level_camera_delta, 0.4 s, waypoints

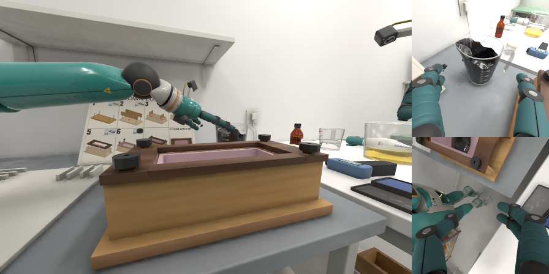R 293 -23 183, -46 87 -15, 64 45 62, 60, tips 0 -39 145, 12 38 146, -12 38 146. L 17 31 447, 64 44 63, 70 1 -72, 126, tips 0 76 146, 12 -75 147, -12 -74 147. Base. Head 7 9. Camera 173, 0 15 99, 100 0 0

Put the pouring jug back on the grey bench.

R503499499500500499501t500500500i500500500m500500500 L483476483499501500500t500500500i500500500m500500500 B500500500 E499500
